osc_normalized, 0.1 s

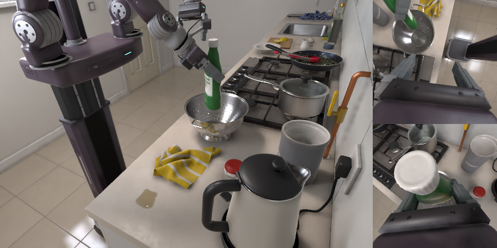R 540 54 271, 53 46 -71, 66 -75 1, 77. L 370 208 332, 13 -39 -91, -99 -4 -13, 94. Camera 824 -604 553, -44 71 -56, 87 49 -6

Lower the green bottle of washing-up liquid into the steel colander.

[-0.013, 0.075, -0.115, -0.004, -0.011, 0.048, -0.43, 0.000, 0.000, 0.000, 0.000, 0.000, 0.000, -1.00]
